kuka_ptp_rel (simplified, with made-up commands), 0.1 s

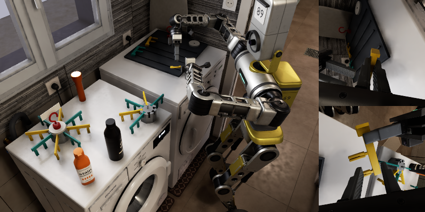R joints 112 83 -100 104 -46 84 -155, 376 -294 1101, 2 66 -75, 2 75 67, 34. L joints 101 1 -101 102 73 -19 120, 322 -256 1071, 1 -87 -50, -1 50 -87, 7. Torso joints 429. Base. Camera 544 935 1915, -4 -72 -69, -100 6 0

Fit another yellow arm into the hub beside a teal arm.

R: PTP_REL {A1 0.85, A2 1.14, A3 0.35, A4 -0.70, A5 -2.02, A6 0.72, A7 4.79}
L: PTP_REL {A1 1.38, A2 0.86, A3 0.15, A4 1.27, A5 -1.64, A6 -3.08, A7 4.02}
L: GRIP(0.0)
SET_torso({t1 -2.2})
